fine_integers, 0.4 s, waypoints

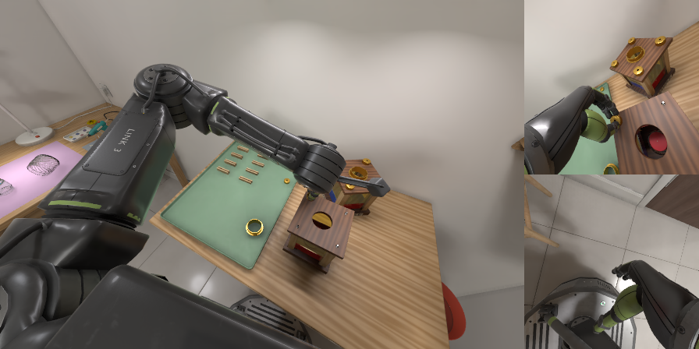R -63 -312 445, 37 52 -77, -37 -67 -64, 96, tips 15 -12 123, 21 106 124, 4 106 125, -13 107 122, -28 104 102. L 412 -16 1026, 0 0 -100, -100 2 0, 10, tips 14 -35 123, 24 -59 124, 6 -60 124, -10 -42 56, -22 -41 51. Base. Head 19 48. Camera 95 24 1424, 63 22 -74, 32 -95 0
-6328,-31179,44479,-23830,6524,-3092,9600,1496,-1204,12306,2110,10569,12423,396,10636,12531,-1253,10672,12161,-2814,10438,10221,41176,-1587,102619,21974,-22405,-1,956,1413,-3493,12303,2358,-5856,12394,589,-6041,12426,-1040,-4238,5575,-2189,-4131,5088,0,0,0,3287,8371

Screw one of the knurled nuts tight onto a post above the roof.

-6337,-31193,44470,-23839,6522,-3103,9600,1492,-1200,12307,2112,10562,12425,393,10631,12533,-1256,10666,12164,-2816,10434,10224,41145,-1917,102559,21934,-22434,-11,57,1717,-5074,11772,2240,-5301,12180,530,-5280,12083,-1016,-4229,5572,-2146,-4128,5083,7,-5,0,3281,8370
